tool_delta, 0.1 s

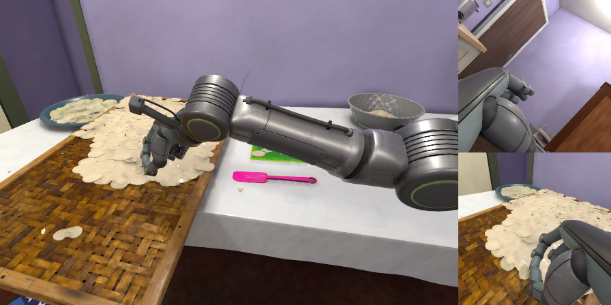R -175 317 464, -50 86 -5, -21 -7 98, 0, tips 21 51 128, 26 62 129, 8 54 75, -12 51 67, -26 50 61. L -170 199 -327, -77 2 64, 62 26 74, 114, tips 18 13 147, 25 -124 148, 5 -124 149, -15 -125 145, -33 -123 122. Camera 412, -1 51 86, 100 1 0

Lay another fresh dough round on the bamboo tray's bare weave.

R559486542501500492501t501510493i498490494m500500500r500500500l501499500 L500500500500500500500
